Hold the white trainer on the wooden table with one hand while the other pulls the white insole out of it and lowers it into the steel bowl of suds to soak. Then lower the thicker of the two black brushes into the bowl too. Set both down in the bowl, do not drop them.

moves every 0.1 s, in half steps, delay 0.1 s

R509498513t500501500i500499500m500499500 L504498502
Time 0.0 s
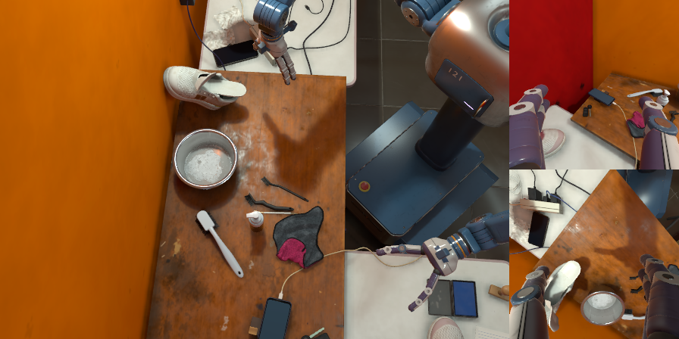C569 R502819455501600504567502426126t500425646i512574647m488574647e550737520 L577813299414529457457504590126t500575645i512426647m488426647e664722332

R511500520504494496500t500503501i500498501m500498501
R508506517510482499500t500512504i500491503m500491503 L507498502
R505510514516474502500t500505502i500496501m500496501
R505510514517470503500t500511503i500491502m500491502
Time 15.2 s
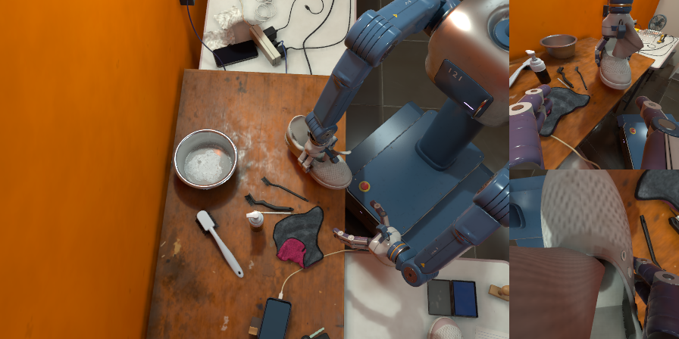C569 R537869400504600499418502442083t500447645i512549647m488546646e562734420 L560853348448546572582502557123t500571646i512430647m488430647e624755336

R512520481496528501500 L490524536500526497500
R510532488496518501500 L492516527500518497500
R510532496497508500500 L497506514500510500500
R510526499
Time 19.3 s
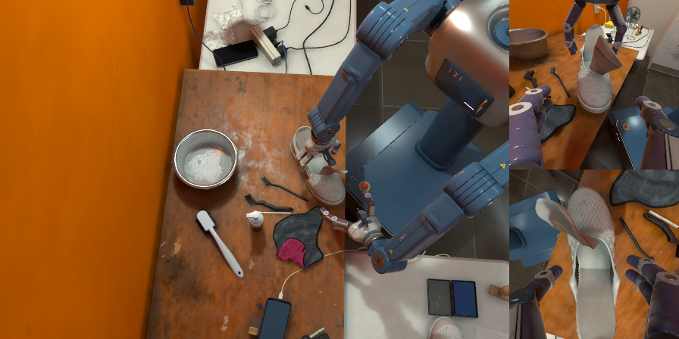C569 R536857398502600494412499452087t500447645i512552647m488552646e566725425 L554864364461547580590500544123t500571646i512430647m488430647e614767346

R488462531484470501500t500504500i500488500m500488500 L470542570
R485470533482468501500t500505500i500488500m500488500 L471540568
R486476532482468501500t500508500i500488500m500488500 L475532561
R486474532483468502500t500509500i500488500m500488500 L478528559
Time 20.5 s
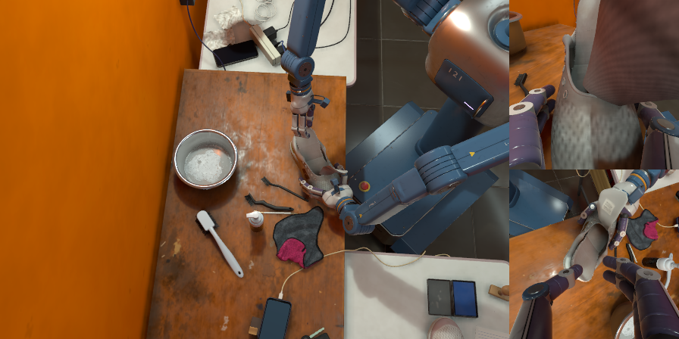C569 R526844415517590460465467412024t500478645i512519647m488519646e541728490 L540882391461547579590500545109t500564646i512437647m488437647e606784362

R496504534483470502500t500508497i500493498m500493498 L504494504t500499499i500503499m500503499
R499508531484470501500t500516494i500489496m500489496 Lt500497500i500505500m500505500
R499510528484468501500t500502500i500499500m500499500 Lt500496500i500505500m500505500
R499510525484470504500t500495503i500506502m500506502 Lt500496500i500505500m500505500
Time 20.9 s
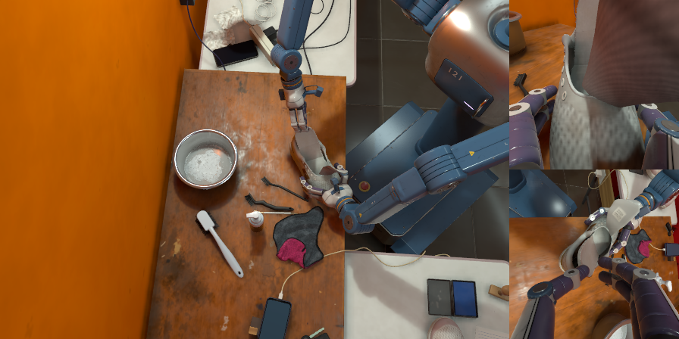C569 R524846418527584453487455412004t500489641i512510644m488510644e538737498 L540882391461547579589500545103t500561646i512441647m488441647e606784362

R499508525484472504500t500491504i500509503m500509503 Li500505500m500505500
R499506525487476501500 Lt500498500i500505500m500505500
R502502520492484500500 Lt500497500i500505500m500505500
Lt500497500i500501500m500505500
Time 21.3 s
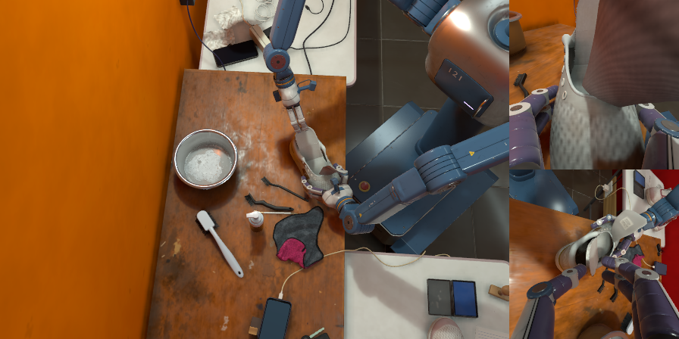C569 R523849420534579449503445416022t500480645i512519647m488519646e536741498 L540882391461547579589500545095t500558646i512445646m488446646e606784362

Lt500496500m500501500
Lt500492501i500508501m500507501
Lt500478500i500520500m500518500
Lt500465497i500531498m500530498
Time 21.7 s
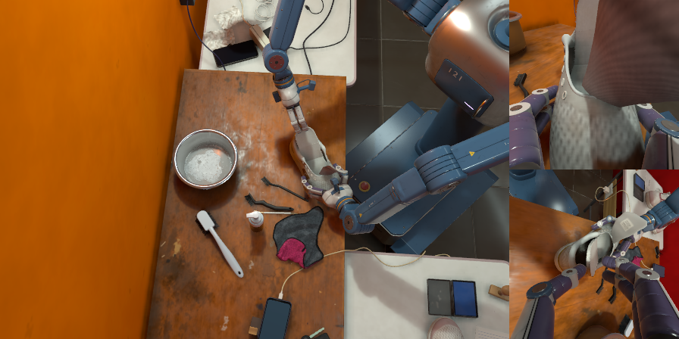C569 R523849420534579449503445416022t500480645i512519647m488519647e536741498 L540882391460547579589500545091t500555646i512446646m488447647e606784362

Lt500464496i500532498m500531498
Lt500464496i500534497m500533497
R507494516 Lt500465496
hold
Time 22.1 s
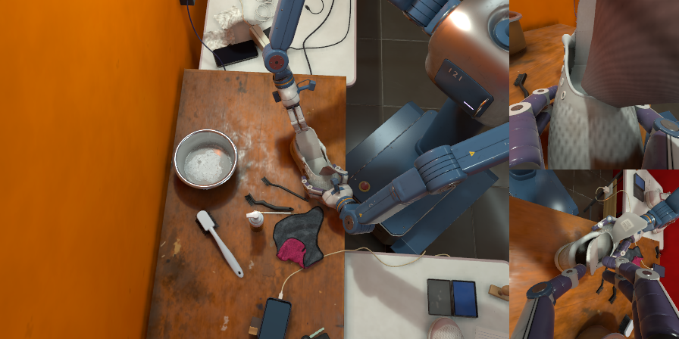C569 R523849420534579450503445416022t500480645i512519647m488519647e536741498 L540882391460547579589500545088t500552645i512446646m488447647e606784362

hold
hold
R507502513504500502500t500499500i500501500m500501500
R510512510507498502500
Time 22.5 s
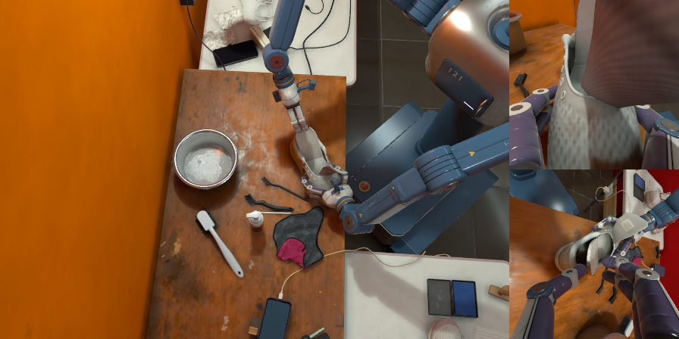C569 R523850420534580450503446416022t500480645i512519647m488519647e536741498 L540882391460547579589500545088t500552645i512446646m488447647e606784362

R516524502511498503500
R517530489514496503500
R521532478518496505500
R521532470521496505500
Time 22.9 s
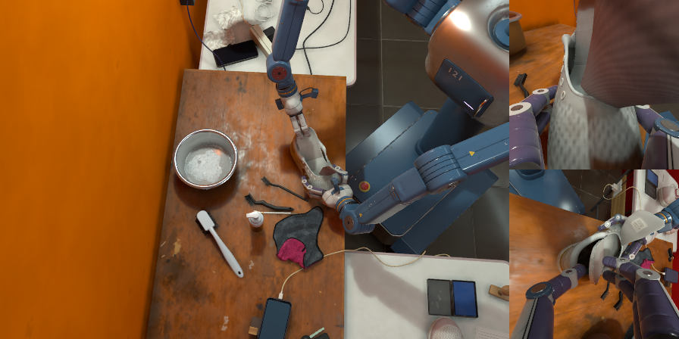C569 R526857416533585460507455411024t500479645i512520647m488520647e534738479 L540882391460547579589500545088t500552645i512446646m488447647e606784362

R519530471517496503500
R518526475510496505500
R516524482
R515524486500502500500
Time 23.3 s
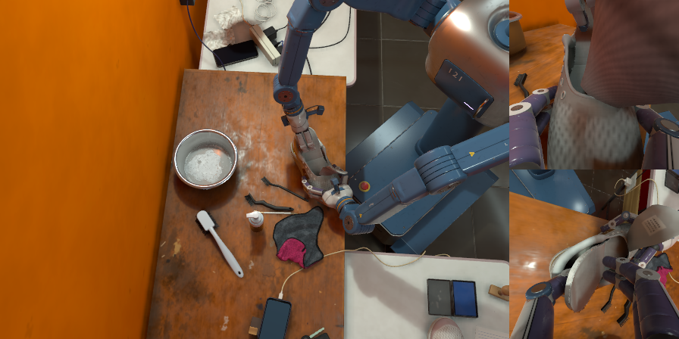C569 R530864410532589469511464408024t500479645i512520647m488520647e536737459 L540882391461547579589500545088t500552645i512446646m488447647e606784362

R512520489
R509518492
R504512499t500504500i500495500m500495500
hold
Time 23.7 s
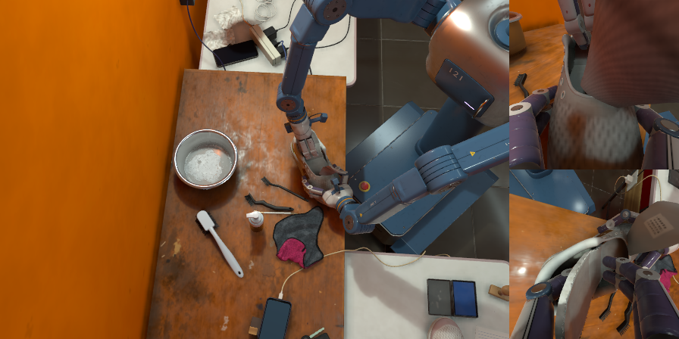C569 R532866407532590470511465407022t500480645i512519647m488519647e537739453 L540882391460547579589500545088t500552645i512446646m488447647e606784362

R500506506496500498500t500504500i500495500m500495500
R500504506t500504500i500495500m500495500
Rt500504501i500495500m500495500
Ri500495500m500495500
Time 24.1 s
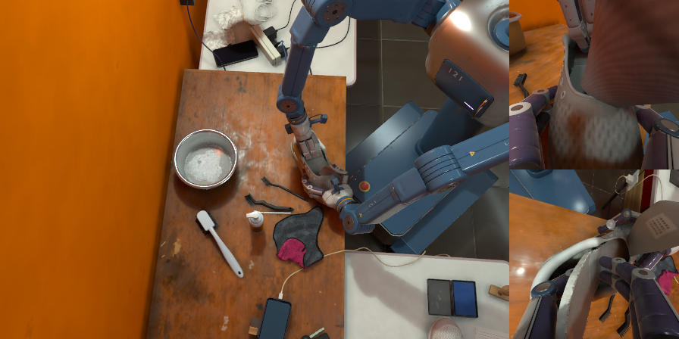C569 R532867407532590469511464407009t500487645i512513647m488513647e537739453 L540882391460547579589500545088t500552645i512446646m488447647e606784362

Rt500504500i500494500m500495500
Rt500505500i500494500m500495500
Rt500506500i500499500m500499500
Rt500506497i500494497m500495497
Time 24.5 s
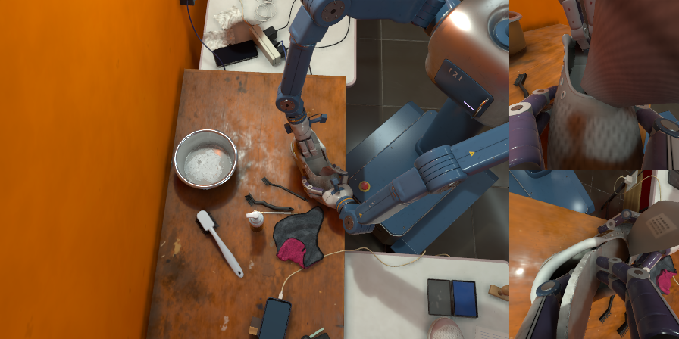C569 R532867407532589468510463408003t500490646i512510648m488510647e536740454 L540882391460547579589500545088t500552645i512446646m488447647e606784362

Rt500518490i500484492m500485493
Rt500528481i500475486m500476487
Rt500530479i500474485m500475486
Rt500530480i500474486
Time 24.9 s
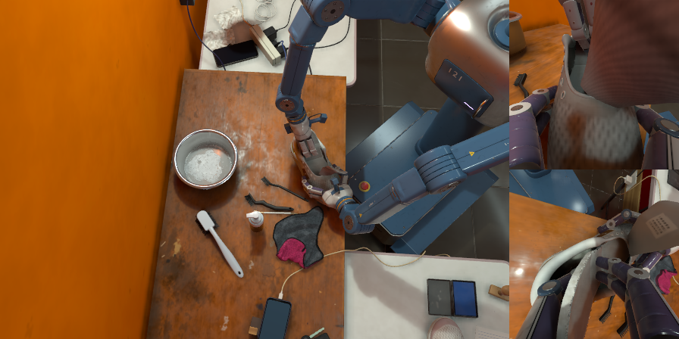C569 R532868407532589468510463408000t500492645i512509646m488508646e536740454 L540882391460547579589500545088t500552645i512446646m488447647e606784362

Rm500476487
hold
hold
R501496507513534488500
R500492511525568477500
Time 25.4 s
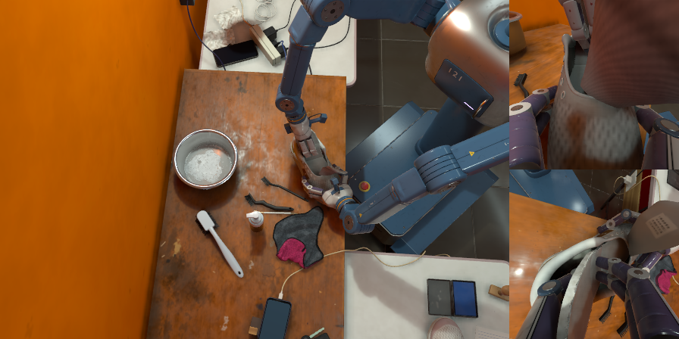C569 R532868407533589468499466406000t500492645i512508646m488509646e536740454 L540882391461547579589500545088t500552645i512446646m488447647e606784362

R498490513529574475500
R495490513523558481500t500527482i500476487m500473485
R494488511500500500500i500478488m500470483
R494488511477440522500i500480489m500468482
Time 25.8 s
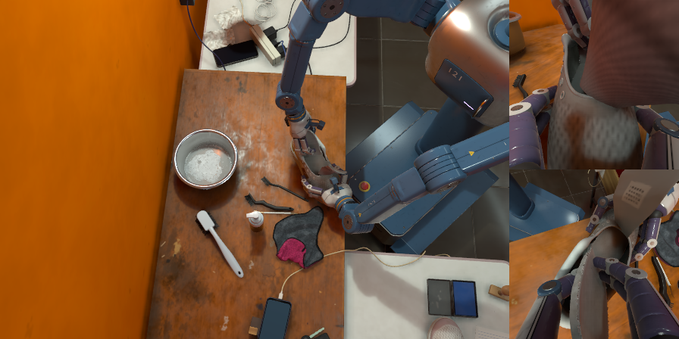C569 R531866409533589468467479408000t500493644i512506646m488512647e536739456 L540881392461547580590499544088t500552645i512445646m488447647e606784362

R495486513468414533500
R497486514471420530500i500477487m500472485
R497488514498488504500i500473485m500475486
R495486515525558480500i500470483m500477487
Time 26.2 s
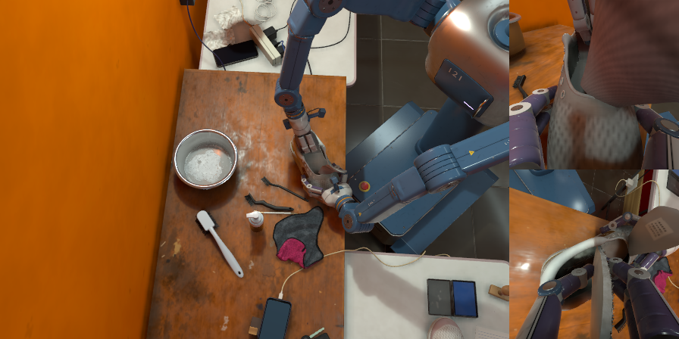C569 R530865410533589468510463408000t500494644i512511648m488508646e536739459 L540881392461547579590500545088t500552645i512446646m488447647e606784363

R494484517536592469500t500527481i500472484
R492480518532586470500 Li500533498m500532497
R492478518506518495500
R495482515478442523500
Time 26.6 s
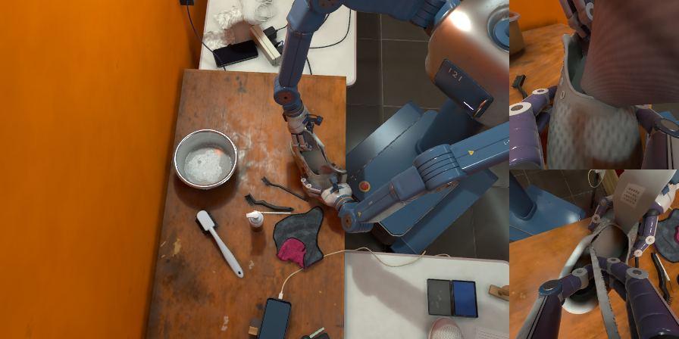C569 R529863412533589468463481409000t500495643i512509646m488512648e535737463 L540882391461547579590500544088t500552645i512445646m488447647e606784362

R498490513465404536500
R497490514469412532500t500526483i500472485m500475487
R495488515496482507500i500468483m500479488
R495484518523558481500i500465481m500481489
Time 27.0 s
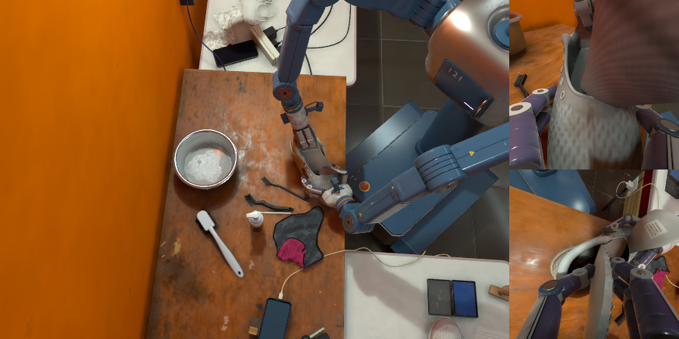C569 R529862413533589467510463408000t500495644i512514647m488508647e535737466 L540882392460547579589500545088t500552645i512445646m488447647e606784363

R494480522536592469500
R494480522538594467500t500527481i500469483m500478488
R498488516525560480500i500472484
Ri500473485m500475487
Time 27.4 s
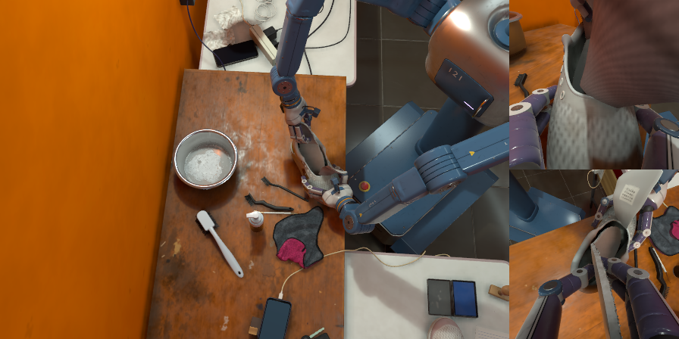C569 R528859416532589468450488414000t500495643i512509646m488511648e535735470 L540882391460547579589500545088t500552645i512445646m488447647e606784362

hold
hold
hold
R498488516509520492500
R494478522516540485500
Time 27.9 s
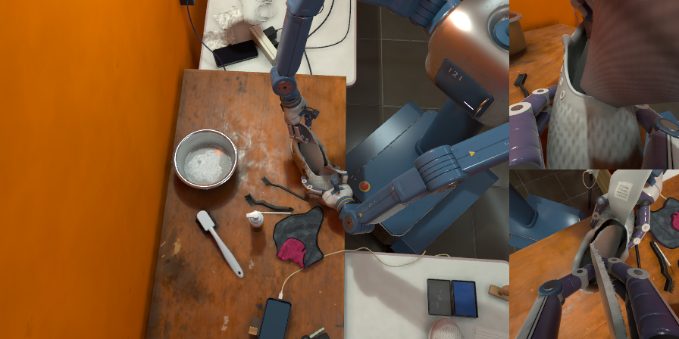C569 R528858416533589469448489415000t500495643i512509646m488511648e535735472 L540882391460547579589500545088t500552645i512445646m488447647e606784362

R492472527517544486500
R493468528517542486500
R490460534517540486500
R487452539516536488500
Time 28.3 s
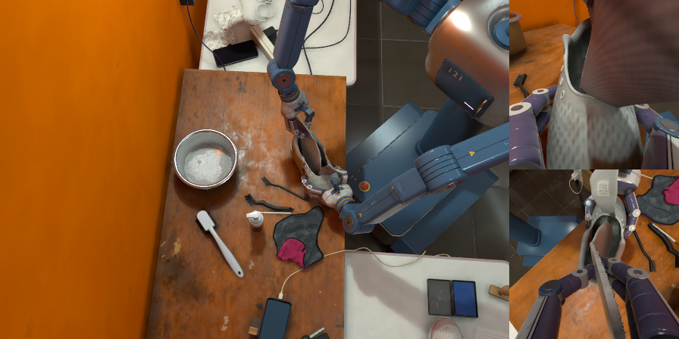C569 R526853419533589468424505436000t500495643i512509646m488512648e537733482 L540882391460547579589500545088t500552645i512445647m488447647e606784362

R489440544513524491500
R492434544
R492430541503498500500
R490428536500490503500
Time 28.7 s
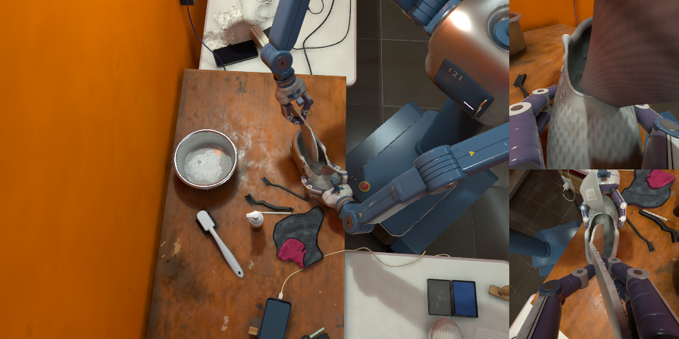C569 R523840425533589468416512447000t500495643i512509646m488512648e541733498 L540882391461547579589500545088t500552645i512445646m488447647e606784362

R489430529496482507500
R491438522494476508500t500525483i500472483
R495454518494476505500
R497466514494482505500
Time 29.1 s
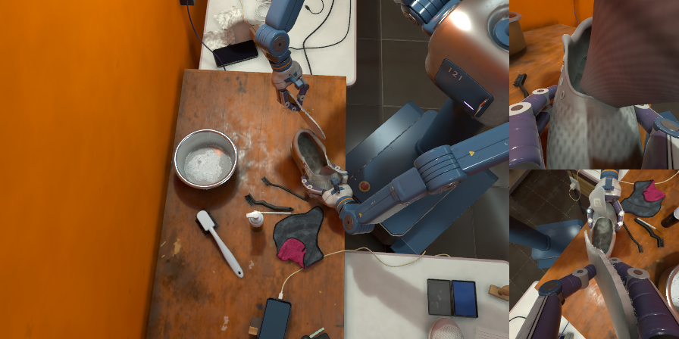C569 R519827428533589469424505435000t500496643i512509647m488511648e545731505 L540882391461547579590500545088t500552645i512445647m488447647e606784362

R500482511497490503500
hold
hold
hold
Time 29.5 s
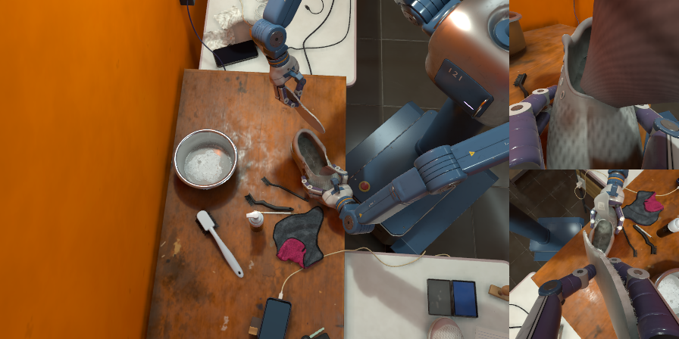C569 R518824428533589469428502430000t500496643i512509647m488511648e545730505 L540882391461547579589500545088t500552645i512445647m488447647e606784362

hold
R498492507501506504500
R487486498503510509500
R471478486502516517500
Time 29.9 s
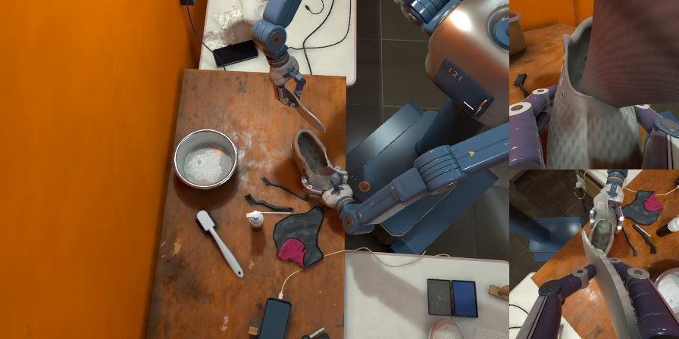C569 R517824428530590469427501432000t500496643i512509647m488511648e546728504 L540882391461547579589500545088t500552645i512445647m488447647e606784362

R458470476502522523500
R451468472503524527500t500524484i500471482
R450472470503526527500
R451476472502526528500
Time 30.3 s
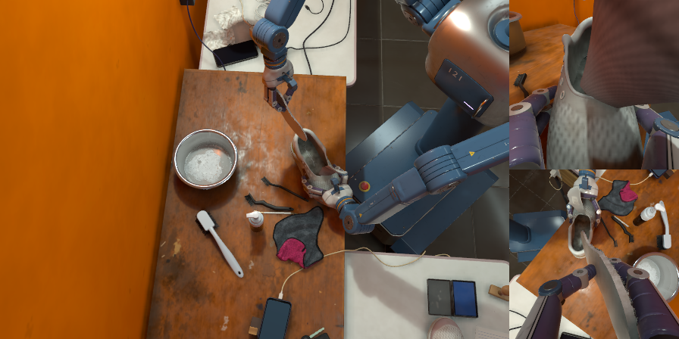C569 R506818420509594468418489444000t500496643i512509647m488511648e550719494 L540882391461547579589500545088t500552645i512445647m488447647e606784362

R453482473502526528500
R454488475503528530500
R458492476503528530500
R461496479503526530500
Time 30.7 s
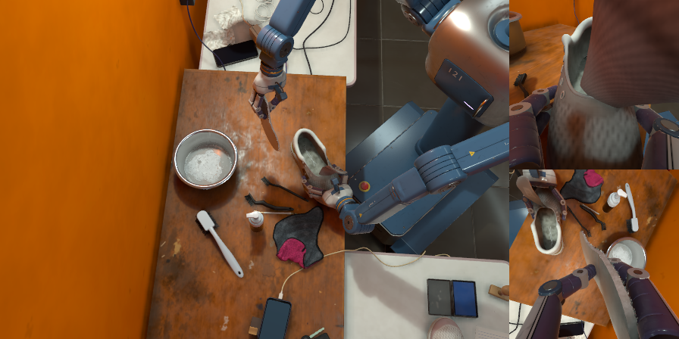C569 R494815413483594471413472461000t500496643i512509647m488511648e553713481 L540882391461547579589500545088t500552645i512445647m488447647e606784362

R464502482502526528500
R467510482502526528500
R468514483503526530500
R472518485503526530500
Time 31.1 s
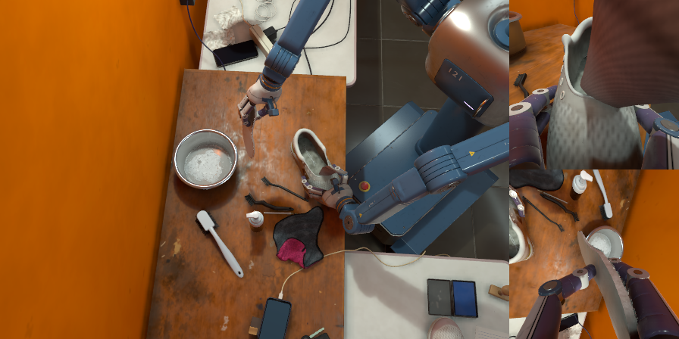C569 R484816407458589479414454476000t500496643i512509647m488511648e556711465 L540882391461547579589500545088t500552645i512445647m488447647e606784362

R474524486503528530500
R474530486503528530500
R475534488503526530500
R478538491503526530500i500470481m500475487
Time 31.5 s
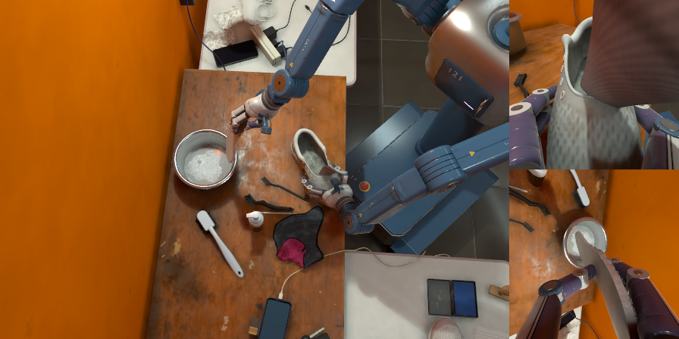C569 R477821402438578492423437491000t500496643i512509647m488511648e557716447 L540882391461547579589500545088t500552645i512445647m488447647e606784362

R478540494503526533500
R480544494503526533500
R483546494503524530500
R489540497501520524500
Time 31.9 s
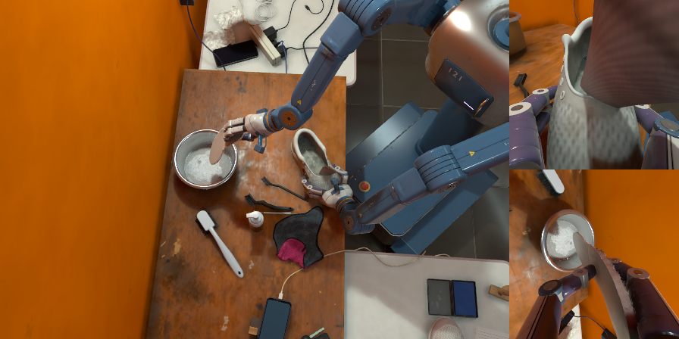C569 R471830400422562507438422503000t500496643i512509647m488511648e557730429 L540882391461547579589500545088t500552645i512445647m488447647e606784362

R493530501501516518500
R498514504501508510500
hold
hold
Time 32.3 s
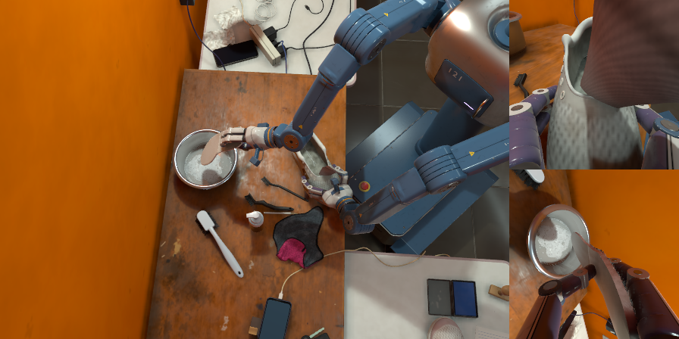C569 R469835399417553515447415508000t500496643i512509647m488511648e556737425 L540882391461547579589500545088t500552645i512445647m488447647e606784362

R497506506
R489518505
R480534508
R471544508
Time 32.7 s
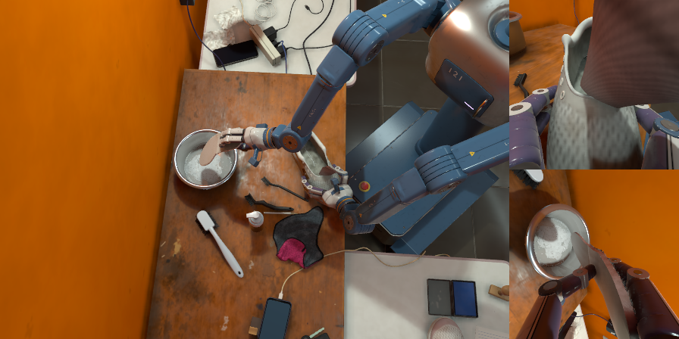C569 R467838399417553515447415508000t500496643i512509647m488511648e553741425 L540882391461547579589500545088t500552645i512445647m488447647e606784362

R470550509
R474552511
R486546508
R496540507t500523485i500469480m500476488
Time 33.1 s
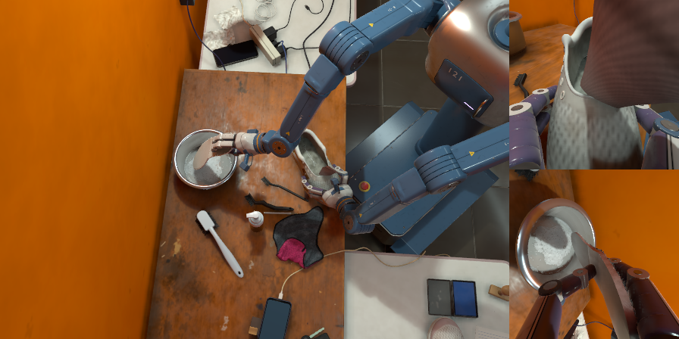C569 R460850400417553516447415508000t500496643i512509647m488511648e547752425 L540882391461547579589500545088t500552645i512445647m488447647e606784362

R510528505
R520522503
R524518502
R525518501
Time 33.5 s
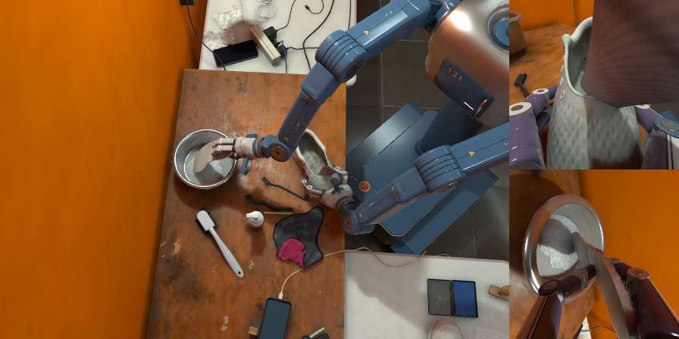C569 R461856400417553515447415508000t500496643i512509647m488511648e547757423 L540882391461547579589500545088t500552645i512445647m488447647e606784362

R523514501
R518510502
R513504505
hold
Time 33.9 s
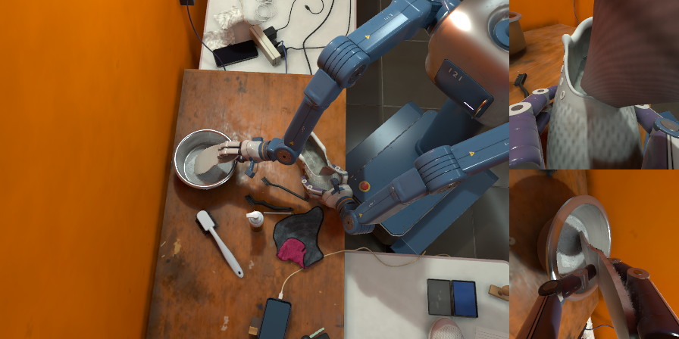C569 R465860399417553515447415508000t500496643i512509647m488511648e548758422 L540882391461547579589500545088t500552645i512445647m488447647e606784362

R504498504
hold
Rt500518490i500475486m500481492
Rt500506497i500491496m500493498
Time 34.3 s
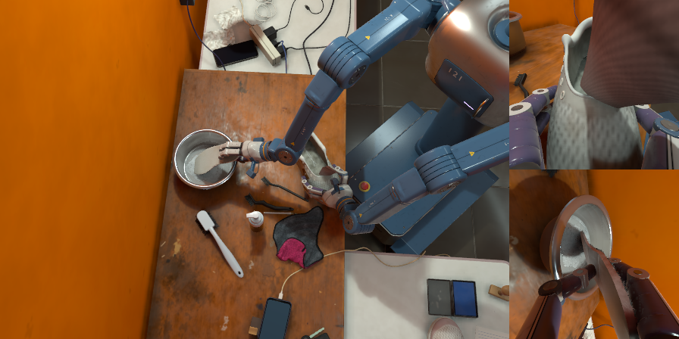C569 R465860399417553515447415508000t500496643i512509647m488511648e548758422 L540882391461547579589500545088t500552645i512445647m488447647e606784362

Rt500499500i500501500m500501500
Rt500497500i500503500m500503500
Rt500496500i500505500m500505500
Rt500492501i500504499m500504498
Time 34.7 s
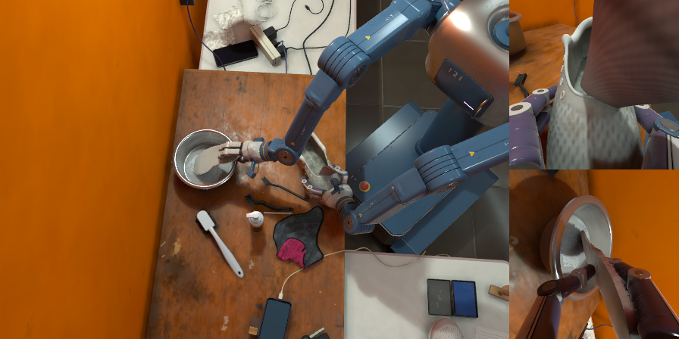C569 R465860399417553515447415508003t500493643i512512647m488514648e548758422 L540882391461547579589500545088t500552645i512445647m488447647e606784362

Rt500491502m500502499
Rm500500499
R507496504t500494501i500503500m500502500
R516494502t500496501
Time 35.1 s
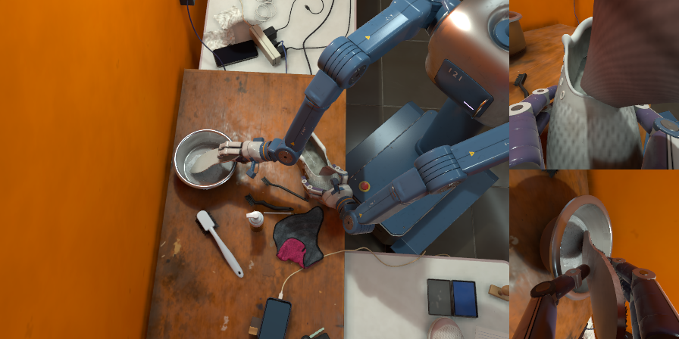C569 R465860399417553515447415508014t500484645i512515646m488516647e548758421 L540882391461547579589500545088t500552645i512445647m488447647e606784362

R526492498t500494500i500505500m500505499
R534492498
R538494497t500494500i500506500m500505500
R541500497i500505500m500504500
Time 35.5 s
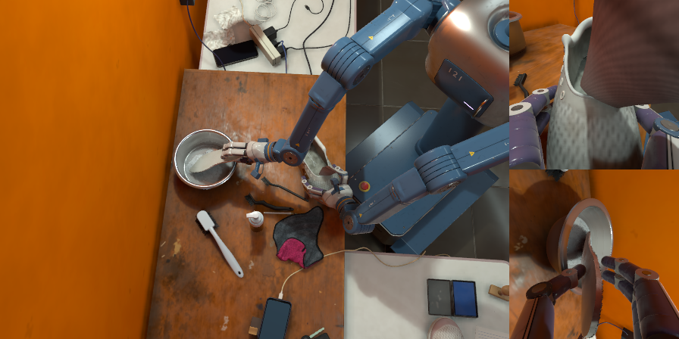C569 R470859398417553515447415508025t500478645i512520646m488520646e552755419 L540882391461547579589500545088t500552645i512445647m488447647e606784362

R542506499
R542508499m500502500
R541508497
R533506497
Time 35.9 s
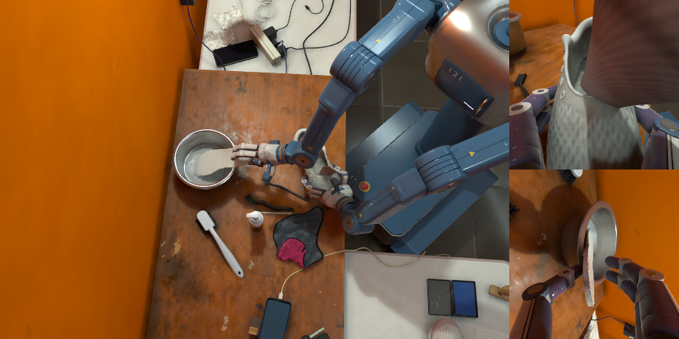C569 R479861397417553515447415508032t500475645i512524646m488523646e557755414 L540882391461547579589500545088t500552645i512445647m488447647e606784362

R523502498
R511500500
hold
hold
